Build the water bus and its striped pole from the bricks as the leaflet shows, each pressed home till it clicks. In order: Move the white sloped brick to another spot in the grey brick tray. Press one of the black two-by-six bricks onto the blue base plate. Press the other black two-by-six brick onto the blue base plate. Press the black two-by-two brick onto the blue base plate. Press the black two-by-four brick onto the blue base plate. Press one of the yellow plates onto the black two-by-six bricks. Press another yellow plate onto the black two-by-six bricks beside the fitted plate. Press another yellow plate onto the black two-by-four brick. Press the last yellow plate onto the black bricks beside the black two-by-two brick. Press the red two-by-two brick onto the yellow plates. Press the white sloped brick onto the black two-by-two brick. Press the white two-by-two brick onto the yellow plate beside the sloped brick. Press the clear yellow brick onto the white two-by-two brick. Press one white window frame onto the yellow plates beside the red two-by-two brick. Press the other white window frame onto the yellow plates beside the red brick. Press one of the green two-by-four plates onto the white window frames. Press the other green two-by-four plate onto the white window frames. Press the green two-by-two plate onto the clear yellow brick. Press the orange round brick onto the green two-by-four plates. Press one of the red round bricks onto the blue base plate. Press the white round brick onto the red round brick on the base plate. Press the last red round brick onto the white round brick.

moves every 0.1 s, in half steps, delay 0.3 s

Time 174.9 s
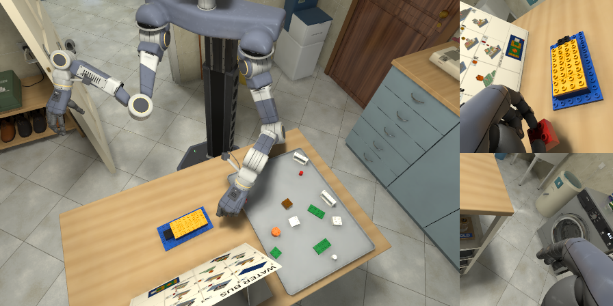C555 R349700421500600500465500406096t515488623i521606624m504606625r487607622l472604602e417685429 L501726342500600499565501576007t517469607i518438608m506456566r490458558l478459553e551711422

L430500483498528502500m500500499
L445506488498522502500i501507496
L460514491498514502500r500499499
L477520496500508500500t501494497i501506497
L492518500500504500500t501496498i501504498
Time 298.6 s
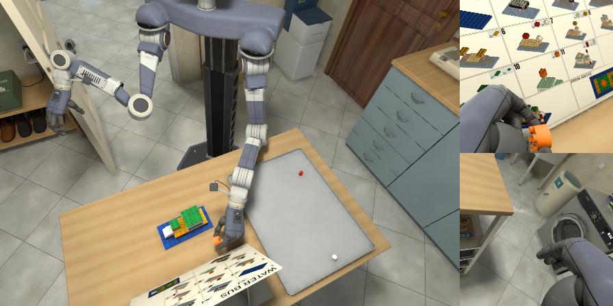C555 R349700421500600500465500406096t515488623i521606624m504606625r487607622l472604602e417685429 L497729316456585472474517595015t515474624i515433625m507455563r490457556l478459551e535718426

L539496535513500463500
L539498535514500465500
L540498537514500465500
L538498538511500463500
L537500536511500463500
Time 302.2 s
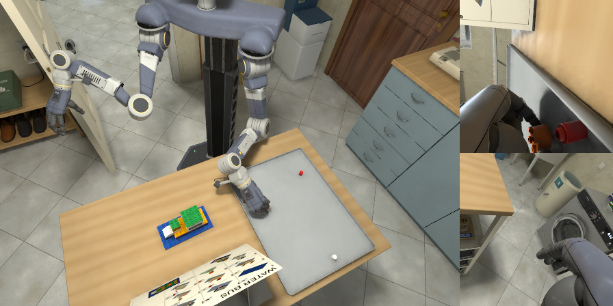C555 R349700421500600500465500406096t515488623i521606624m504606625r487607622l472604602e417685429 L541741353568573510486500599019t515477624i515430625m507455563r490457556l478459551e538722441

Lm499500506r500500504
Lr500499503l500500503
Lr500500502
L500496502r500500502
L500490502r500500502
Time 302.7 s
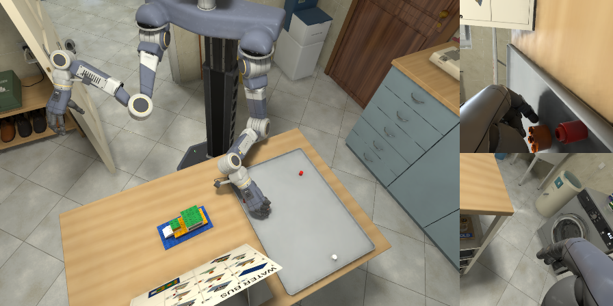C555 R349700421500600500465500406096t515488623i521606624m504606625r487607622l472604602e417685429 L541741353568573510486500599029t515485624i515422625m507457572r490460563l479461557e538722441

L500480502l501500501e509494484
L500468502
L502458502
L500452502
L500454502
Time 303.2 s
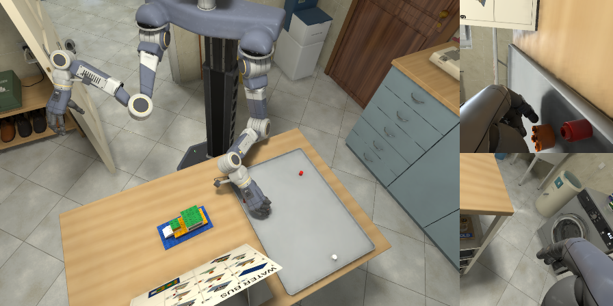C555 R349700421500600500465500406096t515488623i521606624m504606625r487607622l472604602e417685429 L541739353568573510486500599030t515485624i515422625m506457574r490460566l478461559e538722440

L500468502
L500482502
hold
hold
hold
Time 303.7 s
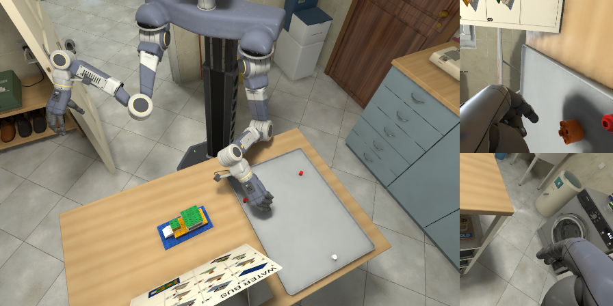C555 R349700421500600500465500406096t515488623i521606624m504606625r487607622l472604602e417685429 L541728353568573509486500599030t515485624i515422625m506457574r490459566l479461560e540720435

Li500499500
Lt500505501i500492501
Lt500515501i500483501
Lt500523500i500477499
Lt501521498i501481497
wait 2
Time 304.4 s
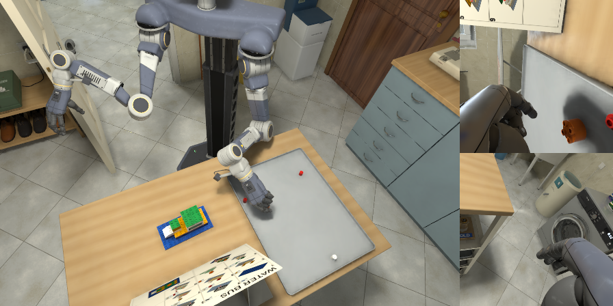C555 R349700421500600500465500406096t515488623i521606624m504606625r487607622l472604602e417685429 L541727353568573510486500599046t515494625i514409627m506457574r490459566l479461560e540720434

Lt500502499
hold
Lt500494501i500507500
L500498502500498500500t500485501i500511500
L502498502500498502500t500484499
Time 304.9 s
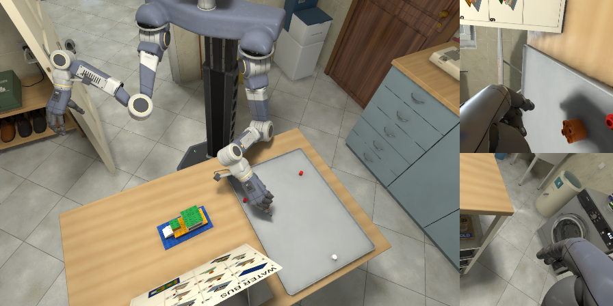C555 R349700421500600500465500406096t515488623i521606624m504606625r487607622l472604602e417685429 L541727353568573510486500599068t515512623i515399625m506457574r490459566l479461560e540720434

L502500502499498506500t500487494i500510490
L502500502498496509500t500488486i500512482
L502502502498494511500t500490485i500511484
L502502502498494513500t501489488i501508491
L502502502497494515500t500494497i501505499r500500499l500500499
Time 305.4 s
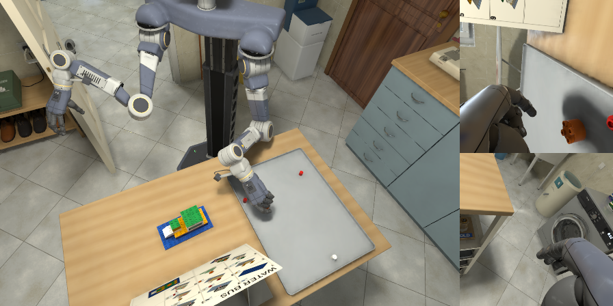C555 R349700421500600500465500406096t515488623i521606624m504606625r487607622l472604602e417685429 L541727353566575510484500599042t516493620i515415621m506457574r490459566l479461560e540720434

L504502501497492515500t500500499i501503500r500501500l500499500
L505504503495492517500t500498499i500502499l500499500
L505504503495492519500t501489496i502509496m501500498r500500498l500500499
L504504501495492519500t500498499i499500500m500500501r500499500l500501500
L504502501495490517500i499497501m500500501r500500501
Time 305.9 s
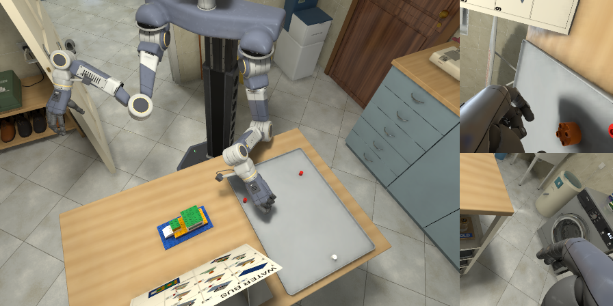C555 R349700421500600500465500406096t515488623i521606624m504606625r487607622l472604602e417685429 L541729353555583513478500597026t516482608i517426608m506457574r490460566l479461559e540720434

L505504503493490518500i499495502l500500501
L505504503493492518500
L504504501493492518500
L504504501493490518500
L505504503493490518500
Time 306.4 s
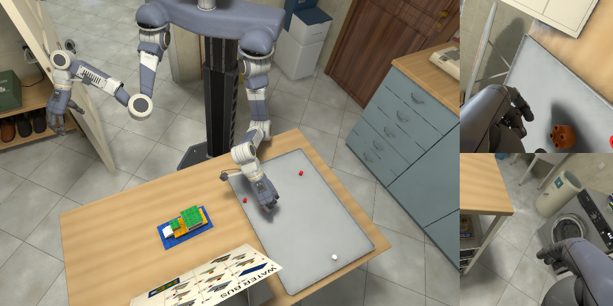C555 R349700421500600500465500406096t515488623i521606624m504606625r487607622l472604602e417685429 L541730353538592512469500595023t516480606i516426608m506457574r490460566l478461560e539720435

L505504503493492518500
L505504503493492518500
L505506503493492518500
L505512503493492518500
L505516503493492516500
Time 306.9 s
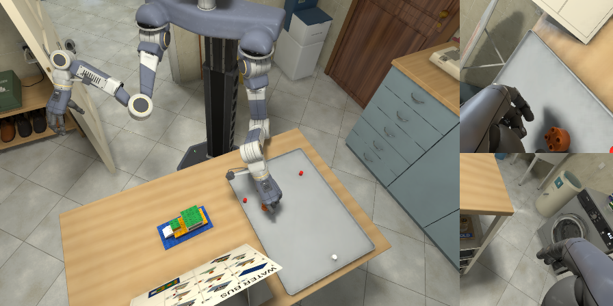C555 R349700421500600500465500406096t515488623i521606624m504606625r487607622l472604602e417685429 L542732353521597508461500592023t516480607i516426608m506457574r490460566l478461560e539721438

L505518503492492514500
L505518503492494512500
L505518503494494509500
L505516503496496509500
L503520504497498507500
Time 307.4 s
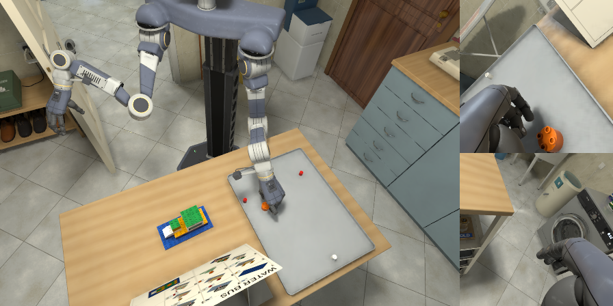C555 R349700421500600500465500406096t515488623i521606624m504606625r487607622l472604602e417685429 L542736353506600503455500589023t516480607i516426608m506457574r490460566l478461560e537723442

L500520502
L500518502
L500512502
L500508502
hold
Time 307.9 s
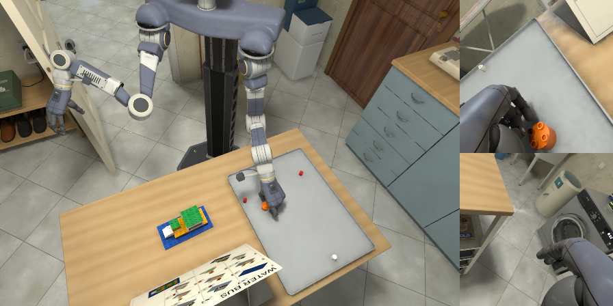C555 R349700421500600500465500406096t515488623i521606624m504606625r487607622l472604602e417685429 L543742353500600500452500588023t516480607i516426608m506457574r490460566l478461560e535724447

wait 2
L498500502t501495500i501505500
L496500503500502500500
Li501505500
Lt500502500i500505500
Li500505500
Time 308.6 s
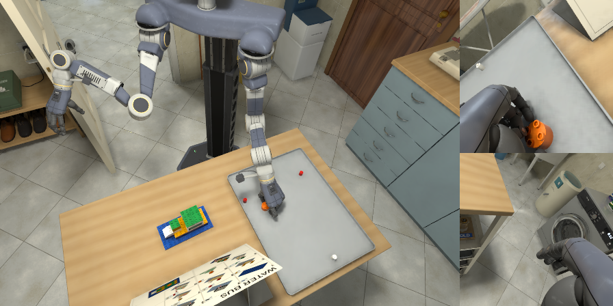C555 R349700421500600500465500406096t515488623i521606624m504606625r487607622l472604602e417685429 L543743353500600500452500588022t516479607i517427608m506457574r490460566l478461560e534724448

Lt500499499i500503499r500500499
Lt501490497i502508496m500500498r500500498l501500498
Lt501483494i503514492m500500497r500500497
Lt501482494i503516492m500500497r500500497l501500497
Lt502481493i503518491m500500497r500500497
